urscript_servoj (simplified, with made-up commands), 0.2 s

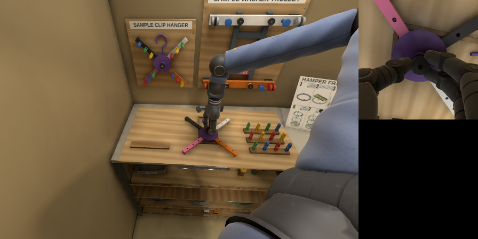R joints -48 112 27 118 -63 2 160, 593 -542 898, 1 0 -100, 89 -46 0, 16, tips 0 -20 176, 15 19 177, -15 20 177. Torso joints 721. Base. Head -32 41. Camera 138 -66 1544, 63 -39 -67, -53 -85 -1
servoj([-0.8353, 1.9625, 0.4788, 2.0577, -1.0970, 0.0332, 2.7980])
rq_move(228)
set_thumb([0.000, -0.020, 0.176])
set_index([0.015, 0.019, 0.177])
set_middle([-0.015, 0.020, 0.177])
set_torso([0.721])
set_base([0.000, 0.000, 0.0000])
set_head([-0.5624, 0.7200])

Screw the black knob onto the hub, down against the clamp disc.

servoj([-0.8364, 1.9575, 0.4841, 2.0588, -1.1016, 0.0314, 2.9019])
rq_move(250)
set_thumb([0.000, -0.018, 0.175])
set_index([0.015, 0.018, 0.177])
set_middle([-0.015, 0.019, 0.177])
set_base([0.000, 0.000, -0.0006])
